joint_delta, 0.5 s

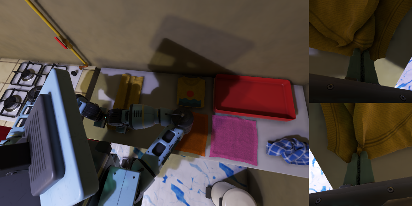R joints 105 34 -92 134 75 -90 12, 328 -107 54, 0 0 -100, 100 -4 0, 3. L joints 106 19 -93 123 76 -90 12, 339 29 47, 0 0 -100, -100 3 0, 3. Torso joints 384. Base. Camera 197 -385 898, 33 16 -93, 16 -98 -11

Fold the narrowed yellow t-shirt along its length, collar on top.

R552498562517595463514501 L540499555522574464516501
